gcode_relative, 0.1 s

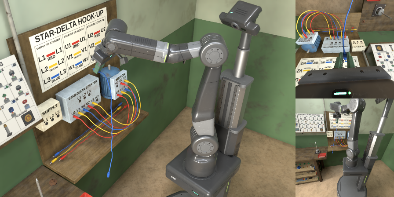R 276 -440 1292, 12 -48 -87, 97 23 1, 12. Base. Camera 939 465 1903, -60 -56 -57, -68 73 0

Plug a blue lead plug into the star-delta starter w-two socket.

G91 G1 X-15.7 Y-3.1 Z-8.7 A0.6 B0.0 C-0.5 S0.0
